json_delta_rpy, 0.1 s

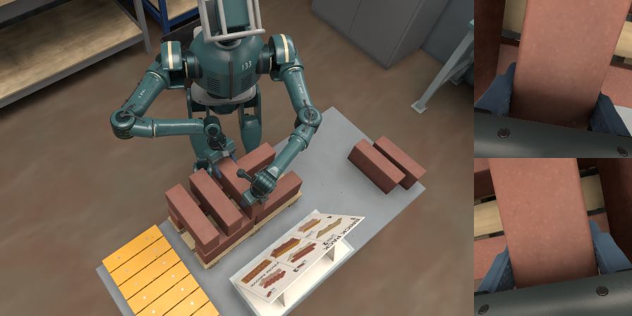R 419 -45 265, 38 22 -90, 51 -86 0, 67. L 550 33 263, -19 -11 -98, -51 86 0, 67. Base. Camera 1101 -145 1536, -50 10 -86, 13 99 4

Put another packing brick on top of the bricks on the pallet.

{"right": {"position": {"x": 0.0, "y": 0.3, "z": -0.4}, "grip": 0.51}, "left": {"grip": 0.52}}
